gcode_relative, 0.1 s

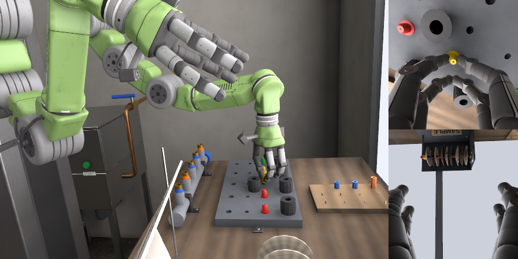R 568 -362 367, 82 0 -57, 0 100 0, 126, tips 18 -74 147, 18 74 147, -18 74 147, -18 -74 147. L 615 74 25, 0 0 -100, -51 86 -1, 7, tips 18 11 146, 18 -12 146, -18 -6 146, -18 5 146. Base. Camera 613 -794 409, -22 94 -26, 97 20 -10

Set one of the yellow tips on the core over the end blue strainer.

T2 G91 G1 X-0.1 Y-0.1 Z7.5 A0.0 B0.0 C0.0 S0.0
